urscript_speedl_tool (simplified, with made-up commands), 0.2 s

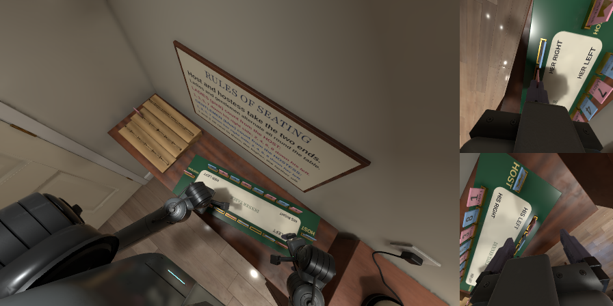R 221 737 -92, 0 100 0, 23 0 -97, 94. L -99 789 88, 0 100 0, 47 0 88, 2. Base. Camera 1673, 0 93 37, 100 0 0

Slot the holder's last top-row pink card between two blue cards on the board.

right: speedl(in_tool([0.000, 0.000, 0.000, 0.00, 0.00, 0.00]), a=5)
right: rq_move(0)
left: speedl(in_tool([0.002, -0.007, 0.022, 0.00, 0.00, 0.00]), a=5)
left: rq_move(255)
set_base([0.000, 0.000, 0.00])
